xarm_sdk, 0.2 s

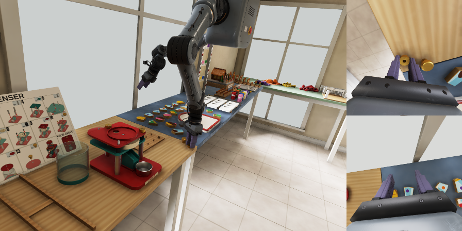R 486 95 198, 55 -3 -84, 1 -100 4, 57. L 3 287 21, 0 0 -100, 86 -51 0, 26. Base. Camera -370 1253 550, 43 -83 -35, -86 -50 12
right.set_servo_cartesian([485.7, 95.1, 198.2, 177.2, -33.1, 2.3])
right.set_gripper_position(515)
left.set_servo_cartesian([2.9, 287.4, 21.1, -179.9, 0.2, 59.6])
left.set_gripper_position(236)
base.move(0.0, 0.0, 0.0)

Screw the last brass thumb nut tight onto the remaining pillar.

right.set_servo_cartesian([485.8, 95.0, 198.3, 177.2, -33.0, 2.2])
left.set_servo_cartesian([3.0, 287.4, 21.4, -179.9, 0.2, 59.6])
left.set_gripper_position(128)
base.move(0.0, 0.1, 0.0)
